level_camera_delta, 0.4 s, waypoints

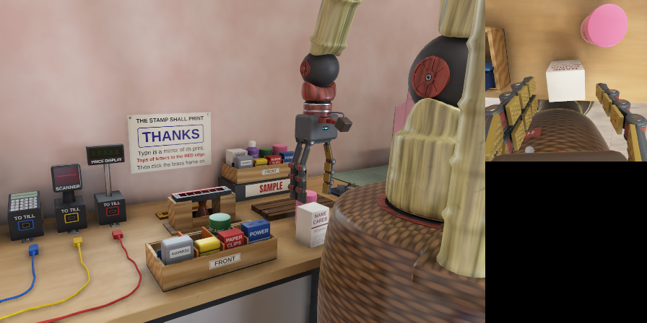R 168 248 790, 0 100 1, 83 0 55, 80. Camera 1179, 0 22 98, 100 -1 0

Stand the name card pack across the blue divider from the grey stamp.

R502539499500498500494
